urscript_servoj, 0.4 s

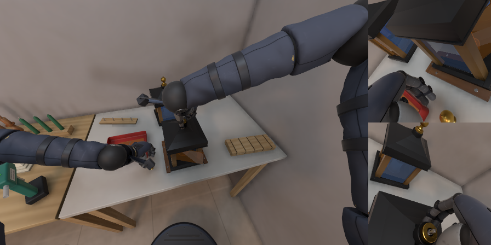R joints 126 10 -116 112 79 -74 109, 487 5 236, 2 -6 -100, 99 -14 3, 29, tips 15 26 124, 24 71 126, 6 70 125, -10 43 56, -22 42 51. L joints 97 55 -123 138 31 -62 88, 410 161 78, 0 0 -100, -97 26 0, 40, tips 15 -20 124, 24 -74 126, 6 -74 125, -10 -40 66, -22 -39 59. Torso joints 696. Base. Head 0 45. Camera 131 1 591, 71 0 -70, 0 -100 0
servoj([2.1991, 0.1685, -2.0261, 1.9463, 1.3868, -1.2845, 1.9019]) # right
rq_move(177) # right
set_thumb([0.015, 0.026, 0.124]) # right
set_index([0.024, 0.071, 0.126]) # right
set_middle([0.006, 0.070, 0.125]) # right
set_ring([-0.010, 0.043, 0.056]) # right
set_little([-0.022, 0.042, 0.051]) # right
servoj([1.6903, 0.9658, -2.1511, 2.4159, 0.5437, -1.0771, 1.5288]) # left
rq_move(150) # left
set_thumb([0.015, -0.020, 0.124]) # left
set_index([0.024, -0.074, 0.126]) # left
set_middle([0.006, -0.074, 0.125]) # left
set_ring([-0.010, -0.040, 0.066]) # left
set_little([-0.022, -0.039, 0.059]) # left
set_torso([0.696])
set_base([0.000, 0.000, 0.0000])
set_head([0.0009, 0.7820])

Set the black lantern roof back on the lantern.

servoj([2.1977, 0.1655, -2.0261, 1.9473, 1.3871, -1.2873, 1.9077]) # right
rq_move(163) # right
set_thumb([0.015, 0.022, 0.124]) # right
set_index([0.024, 0.074, 0.126]) # right
set_middle([0.006, 0.073, 0.125]) # right
set_thumb([0.015, -0.019, 0.124]) # left
set_base([0.000, 0.000, 0.0002])
set_head([0.0016, 0.7830])
